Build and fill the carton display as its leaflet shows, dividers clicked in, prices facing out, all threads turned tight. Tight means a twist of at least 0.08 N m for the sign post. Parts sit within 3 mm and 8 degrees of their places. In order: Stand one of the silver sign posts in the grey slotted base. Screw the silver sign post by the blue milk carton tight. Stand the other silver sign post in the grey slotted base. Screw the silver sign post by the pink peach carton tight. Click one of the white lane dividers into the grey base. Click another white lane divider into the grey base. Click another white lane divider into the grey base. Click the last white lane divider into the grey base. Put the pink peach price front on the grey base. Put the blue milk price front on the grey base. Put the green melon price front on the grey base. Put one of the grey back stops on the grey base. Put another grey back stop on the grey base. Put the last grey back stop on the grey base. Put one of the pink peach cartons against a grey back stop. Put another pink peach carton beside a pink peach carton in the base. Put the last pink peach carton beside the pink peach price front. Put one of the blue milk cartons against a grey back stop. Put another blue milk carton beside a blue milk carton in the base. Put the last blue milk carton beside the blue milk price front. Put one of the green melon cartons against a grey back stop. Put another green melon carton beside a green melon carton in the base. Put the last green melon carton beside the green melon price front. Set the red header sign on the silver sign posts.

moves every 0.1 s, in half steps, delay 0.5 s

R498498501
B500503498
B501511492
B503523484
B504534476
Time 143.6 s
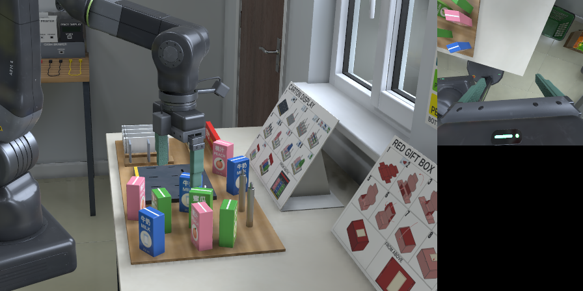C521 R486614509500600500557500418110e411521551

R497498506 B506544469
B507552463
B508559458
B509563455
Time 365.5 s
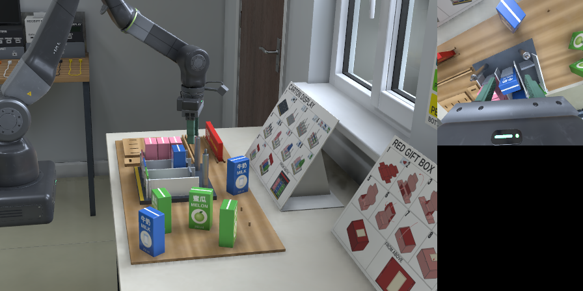C521 R491654666500600500476500403063e422538653

R543536490499528498500
R520536495499510498500
R506520499
hold
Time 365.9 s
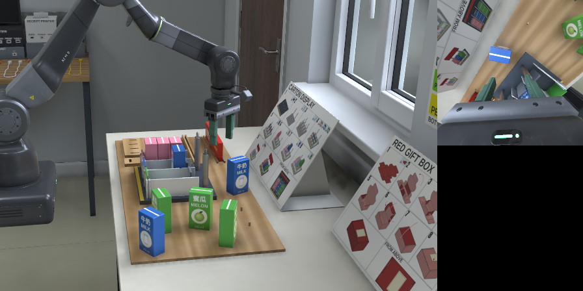C521 R511654662499600500430499428063e435548652

hold
R497516499500498500500
R497534499500496500500
R497540499500496500500
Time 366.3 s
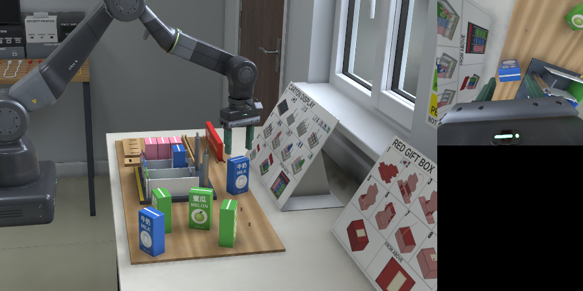C521 R519662660500600500418500443063e441554653

R497532499
R497518499
hold
hold
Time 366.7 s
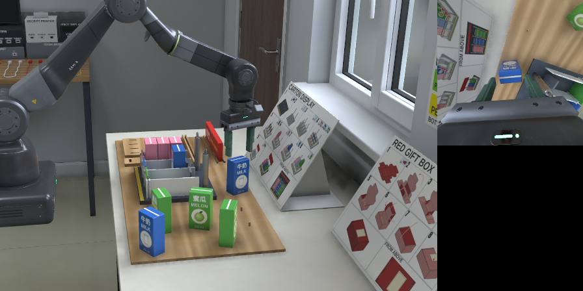C521 R519663660500600500418500442063e441555653

hold
hold
R500498500500500500482
hold
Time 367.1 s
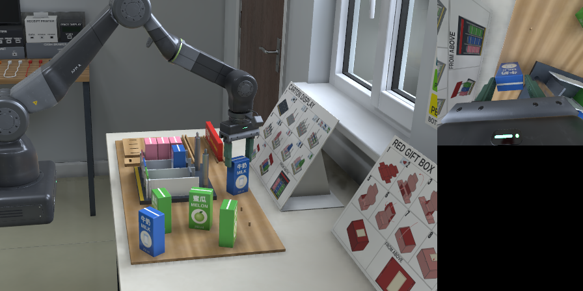C521 R519670660500600500419500441063e444558654

hold
R497498499
hold
hold
hold
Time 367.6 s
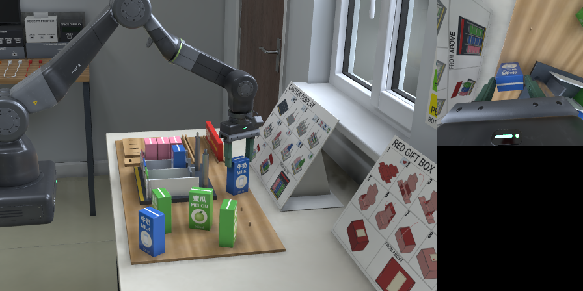C521 R519670660500600500419500441063e444558654

hold
R497482499
R497462499500498500500
R497432499502486499500
R493410499500472500500
R482390501499458498500
R470382503500446500500
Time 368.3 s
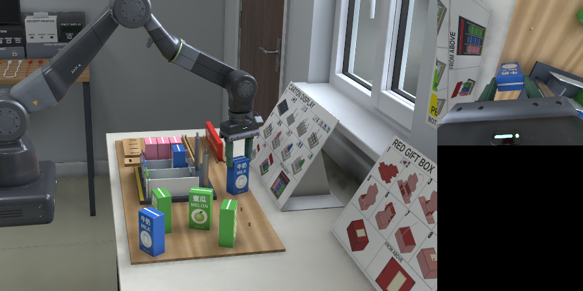C521 R519670660500600500419500441055e443557654

R449388508500444500500
R428404511500444500500
R403430515500444500500
R387456515500444500500
